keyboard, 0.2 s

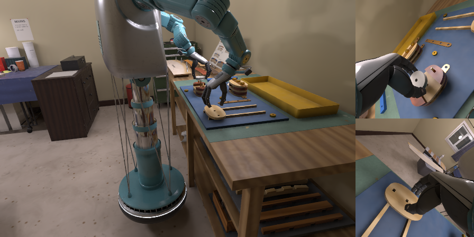R 148 337 882, 0 100 0, -99 0 -16, 40, tips 15 19 125, 21 74 126, 4 75 125. L 117 295 1208, 0 100 0, -100 0 10, 49, tips 15 -13 124, 21 -77 126, 4 -78 126. Base. Camera 1266, -2 41 91, 100 5 0

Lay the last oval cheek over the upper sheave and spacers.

R> f1 z12 thumb 0 -8 0 index 0 8 0 middle 0 8 0 L> f4 i1 x15
